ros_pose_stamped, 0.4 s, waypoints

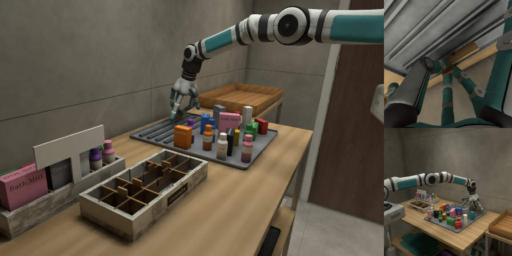R 804 -326 47, 25 -5 -97, 95 -16 26, 7, tips 0 -12 147, 111 -36 130, 7 9 147, -7 9 146, -106 -34 135. Base. Camera 377 707 354, 32 -89 -32, -94 -35 5
pose: {position: {x: 0.8038, y: -0.3256, z: 0.0473}, orientation: {x: 0.759, y: 0.639, z: 0.083, w: 0.099}}
gripper: {position: 0.0075}
thumb: {thumb_x: 0.0000, thumb_y: -0.0121, thumb_z: 0.1466}
index: {index_x: 0.1115, index_y: -0.0361, index_z: 0.1303}
middle: {middle_x: 0.0072, middle_y: 0.0090, middle_z: 0.1466}
ring: {ring_x: -0.0074, ring_y: 0.0089, ring_z: 0.1465}
little: {little_x: -0.1063, little_y: -0.0345, little_z: 0.1349}
base: {forward: 0.0000, left: 0.0000, turn_left: 0.000}

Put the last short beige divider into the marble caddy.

pose: {position: {x: 0.8038, y: -0.3257, z: 0.0473}, orientation: {x: 0.759, y: 0.639, z: 0.082, w: 0.099}}
gripper: {position: 0.0000}
thumb: {thumb_x: 0.0000, thumb_y: -0.0072, thumb_z: 0.1447}
index: {index_x: 0.1125, index_y: -0.0362, index_z: 0.1292}
middle: {middle_x: 0.0018, middle_y: 0.0026, middle_z: 0.1467}
ring: {ring_x: -0.0024, ring_y: 0.0036, ring_z: 0.1466}
little: {little_x: -0.1129, little_y: -0.0366, little_z: 0.1291}
